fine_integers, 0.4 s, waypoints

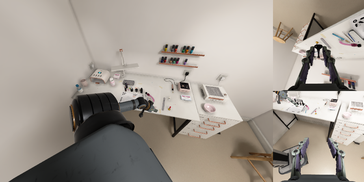R 483 -274 1023, 29 78 -55, 92 -39 -8, 62. L 444 315 917, 60 -9 -79, -8 98 -18, 25. Camera 96 65 1600, 37 56 -75, 83 -55 0
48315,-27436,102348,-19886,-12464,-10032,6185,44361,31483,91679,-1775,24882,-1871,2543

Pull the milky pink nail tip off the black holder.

47100,-19561,103842,-16848,-10942,-9507,2548,44661,21653,96755,2023,24736,-4911,1571
